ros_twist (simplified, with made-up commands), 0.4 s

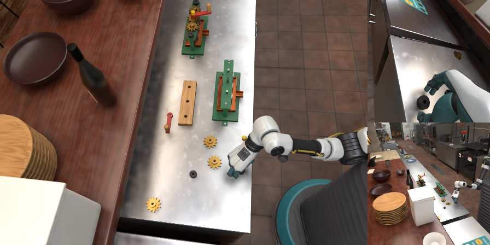R 519 -166 27, -1 0 -100, 82 57 0, 43, tips 15 18 124, 23 76 126, 7 76 125, -10 40 66, -21 39 60. Base. Camera 641 140 1078, 8 -45 -89, -99 4 -11

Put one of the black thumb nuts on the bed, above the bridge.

twist: {linear: {x: -0.002, y: 0.000, z: -0.016}, angular: {x: 0.00, y: 0.00, z: 0.00}}
gripper: {position: 0.043}
thumb: {thumb_x: 0.000, thumb_y: 0.000, thumb_z: 0.000}
index: {index_x: 0.000, index_y: 0.000, index_z: 0.000}
middle: {middle_x: 0.000, middle_y: 0.000, middle_z: 0.000}
ring: {ring_x: 0.000, ring_y: 0.000, ring_z: 0.000}
little: {little_x: 0.000, little_y: 0.000, little_z: 0.000}
cmd_vel: {linear: {x: 0.000, y: 0.000}, angular: {z: 0.000}}
